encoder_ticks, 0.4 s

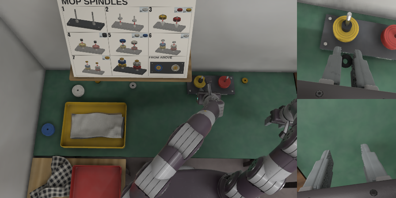R joints 42 19 4 117 0 40 -26, 318 -420 131, -1 0 -100, 26 96 0, 49. L joints -46 29 25 82 -60 27 -88, 497 -142 111, 60 -5 -80, -10 -99 -1, 21. Torso joints 635. Base. Camera 79 144 1287, 32 -2 -95, -8 -100 -1
2521,2261,2097,3379,2045,2506,1751,49,1520,2377,2337,2979,1360,2358,1042,21,635,0,0,2048

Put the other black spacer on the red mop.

2521,2262,2097,3379,2045,2506,1751,49,1488,2482,2217,2892,1514,2396,844,0,635,0,0,2048
